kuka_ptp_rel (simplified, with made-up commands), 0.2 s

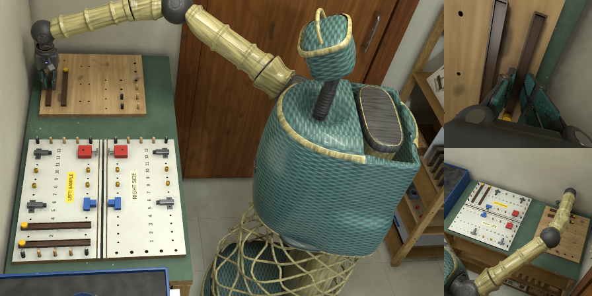R joints 112 30 38 56 -49 -71 -90, 969 -413 40, 0 0 -100, 99 16 0, 20. Torso joints 579. Base. Camera 479 1203 1472, -9 -69 -72, -99 -1 14

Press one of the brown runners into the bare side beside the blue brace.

GRIP(0.2)
